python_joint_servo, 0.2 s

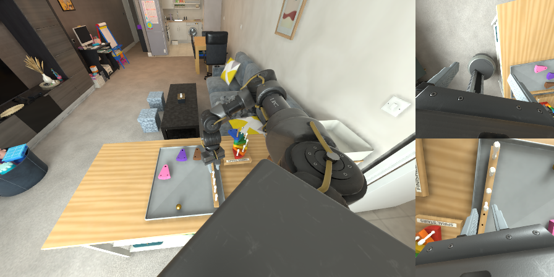R joints 90 54 -123 115 -62 -4 -15, 373 -369 122, -16 5 -99, 31 95 0, 32. L joints 137 40 -125 120 -71 29 -170, 450 299 429, 0 0 -100, 44 -90 0, 110. Torso joints 916. Base. Head -45 45. Camera 108 -58 754, 50 -50 -71, -71 -71 0
right.servo_j([1.572, 0.948, -2.149, 2.007, -1.080, -0.068, -0.255])
right.gripper.move(0.032)
left.servo_j([2.397, 0.695, -2.179, 2.090, -1.240, 0.513, -2.964])
left.gripper.move(0.110)
torso.move(0.916)
base.move(0.000, 0.000, 0.000)
head.move(-0.785, 0.784)

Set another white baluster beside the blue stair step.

right.servo_j([1.543, 0.940, -2.150, 1.983, -1.060, -0.080, -0.266])
left.servo_j([2.397, 0.694, -2.179, 2.089, -1.240, 0.513, -2.964])
